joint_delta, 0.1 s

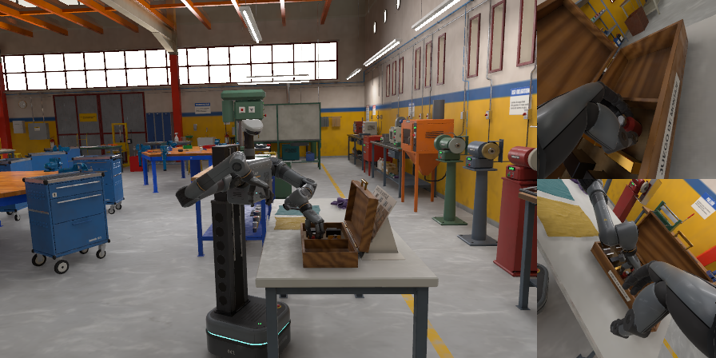R joints -35 69 65 127 117 -91 -30, 342 -419 1046, 1 1 -100, 65 76 1, 60, tips 17 9 124, 27 85 125, 6 85 125, -13 40 67. L joints 70 4 -75 81 28 -73 74, 541 -241 854, 7 -3 -100, -93 35 -7, 23, tips 17 -25 123, 25 -65 125, 6 -65 124, -13 -42 57. Torso joints 582. Base. Camera 1220 -2008 1429, -46 88 -15, 89 46 -3

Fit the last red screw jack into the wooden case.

R500500500500500500500499t500500500i500500500r500500500 L499499499498498502500485t504473491i499515495m500511495r500501501 B500500500
